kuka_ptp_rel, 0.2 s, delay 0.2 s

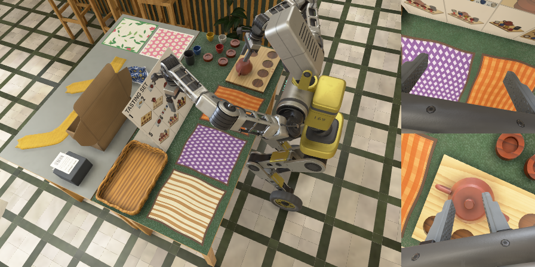R joints 134 67 -113 132 103 -73 31, 368 -199 125, 32 21 -92, 55 -84 0, 40. L joints 131 29 -122 64 125 -98 27, 520 238 220, 0 0 -100, 0 -100 0, 110. Torso joints 237. Base. Camera 34 868 1186, 29 -44 -85, -91 -40 -10

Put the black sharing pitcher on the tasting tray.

R: PTP_REL {A1 -2.46, A2 -3.33, A3 0.56, A4 -5.88, A5 0.42, A6 0.74, A7 -2.83}
R: GRIP(51.3)
L: PTP_REL {A1 -0.02, A2 -0.05, A3 0.00, A4 -0.06, A5 0.01, A6 -0.02, A7 -0.01}
